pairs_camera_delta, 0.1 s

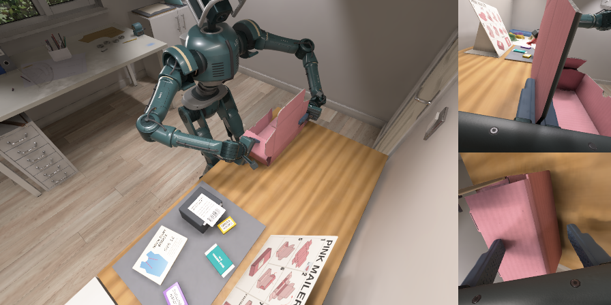R 102 -7 947, 48 1 88, -42 88 23, 85. L 330 -148 1017, -64 59 -50, -77 -42 48, 2. Base. Camera 1621, -1 -65 -76

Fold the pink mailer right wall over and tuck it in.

R: position x=+16 y=-17 z=+12 rotation rx=+0.1 ry=+0.2 rz=-0.2 grip=-9 | L: position x=+0 y=+1 z=+0 rotation rx=-0.2 ry=+0.1 rz=-0.3 grip=-2
